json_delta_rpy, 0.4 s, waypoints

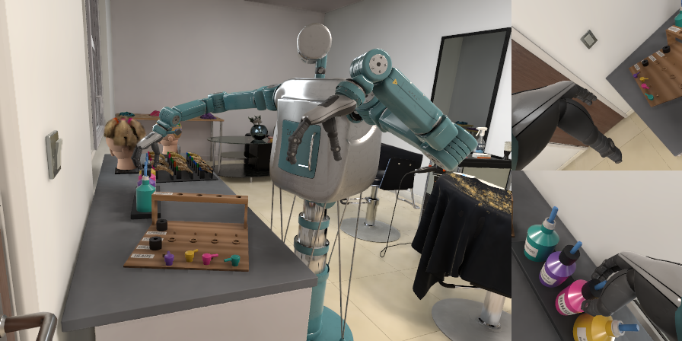R 536 -442 147, -1 -1 -100, 100 -2 -1, 44, tips 14 17 124, 24 76 125, 6 77 125. L 438 381 339, 0 0 -100, -97 26 0, 96, tips 15 12 123, 21 -106 124, 4 -106 125. Base. Camera 976 883 476, -58 -78 -24, -81 59 6

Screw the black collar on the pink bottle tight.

{"right": {"position": {"x": 2.6, "y": -2.1, "z": 0.6}, "rotation": {"roll": 0.4, "pitch": 0.1, "yaw": 33.5}, "thumb": {"thumb_x": -0.1, "thumb_y": -0.2, "thumb_z": 0.0}, "index": {"index_x": 0.0, "index_y": -0.1, "index_z": 0.0}}, "left": {"position": {"x": 0.3, "y": 0.1, "z": -0.1}}}
